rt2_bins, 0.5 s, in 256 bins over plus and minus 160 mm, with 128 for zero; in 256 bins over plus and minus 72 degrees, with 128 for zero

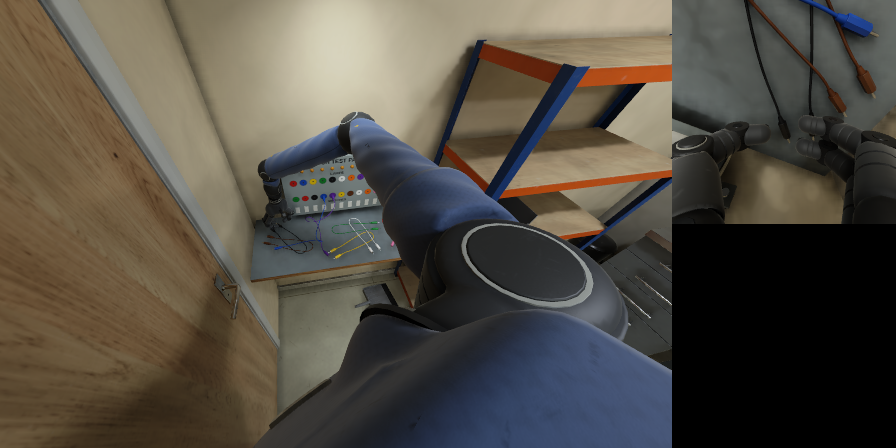R 917 -426 42, 13 -2 -99, 19 98 0, 30, tips 0 -27 159, 15 25 160, -15 26 160. Base. Head -44 46. Camera 117 -64 913, 49 -48 -73, -70 -72 0

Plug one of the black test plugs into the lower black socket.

0 130 127 125 128 128 128 204 128 128 128 128 128 128 128 128 128 128 128 128 128 128
